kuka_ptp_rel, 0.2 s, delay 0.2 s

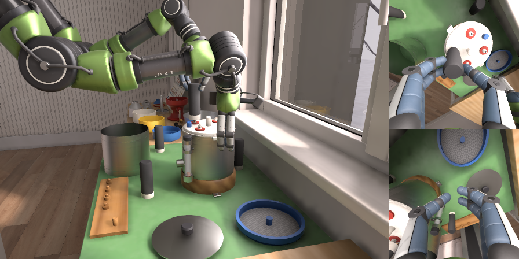R joints 3 28 70 37 -83 111, 663 -188 201, -1 0 -100, -41 -91 0, 12, tips 0 -15 145, 12 14 146, -12 14 146. L joints -15 25 94 21 -85 151, 625 33 317, 0 -1 -100, 66 -75 0, 30, tips 0 23 145, 12 -23 147, -12 -24 146. Torso joints 706. Base. Camera 450 -850 452, 18 94 -29, 98 -19 -1

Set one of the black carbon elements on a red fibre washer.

R: PTP_REL {A1 -0.01, A2 0.07, A3 -0.14, A4 0.00, A5 0.05, A6 -0.02}
R: GRIP(12.0)
L: PTP_REL {A1 0.79, A2 0.98, A3 -1.63, A4 4.68, A5 -2.56, A6 -7.20}
L: GRIP(14.6)
